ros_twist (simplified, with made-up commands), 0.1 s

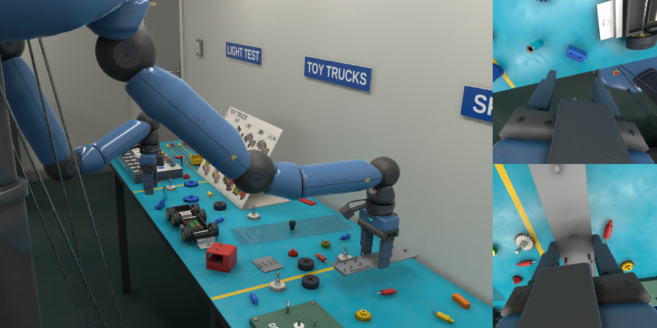R 509 -596 65, 0 0 -100, -50 -86 0, 57. L 520 182 76, 0 1 -100, -82 -57 0, 61. Base. Camera -597 -952 668, 79 53 -31, 56 -83 1

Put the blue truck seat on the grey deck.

right_twist: {linear: {x: 0.000, y: 0.000, z: 0.000}, angular: {x: 0.00, y: 0.00, z: 0.00}}
right_gripper: {position: 0.047}
left_twist: {linear: {x: 0.057, y: -0.078, z: -0.035}, angular: {x: 0.00, y: -0.01, z: -0.70}}
left_gripper: {position: 0.061}
cmd_vel: {linear: {x: 0.000, y: 0.000}, angular: {z: 0.00}}
